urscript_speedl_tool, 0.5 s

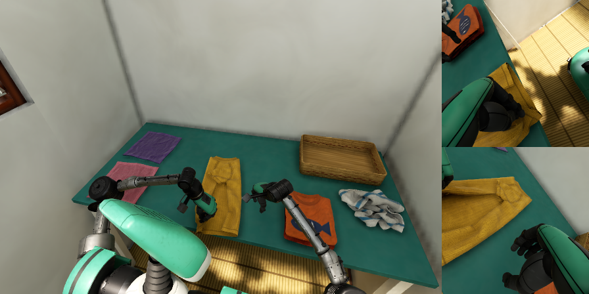R 124 736 546, 0 100 -2, -23 2 97, 40, tips 15 20 124, 21 74 125, 4 74 125, -13 75 122, -27 77 110. L -105 780 514, -32 95 5, -94 -32 15, 0, tips 13 -52 121, 22 -46 124, 1 -52 127, -13 -47 122, -28 -49 110. Base. Camera 1651, -2 62 78, 100 4 0

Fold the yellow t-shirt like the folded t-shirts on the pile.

speedl(in_tool([0.000, 0.000, 0.000, 0.00, 0.00, 0.00]), a=5) # right
rq_move(150) # right
set_thumb([0.000, 0.000, 0.000]) # right
set_index([0.000, 0.000, 0.000]) # right
set_middle([0.000, 0.000, 0.000]) # right
set_ring([0.000, 0.000, 0.000]) # right
set_little([0.000, 0.000, 0.000]) # right
speedl(in_tool([0.003, -0.063, 0.029, -0.51, 0.01, 0.00]), a=5) # left
rq_move(255) # left
set_thumb([0.000, 0.000, 0.000]) # left
set_index([0.000, 0.000, 0.000]) # left
set_middle([0.000, 0.000, 0.000]) # left
set_ring([0.000, 0.000, 0.000]) # left
set_little([0.000, 0.000, 0.000]) # left
set_base([0.000, 0.000, 0.000])
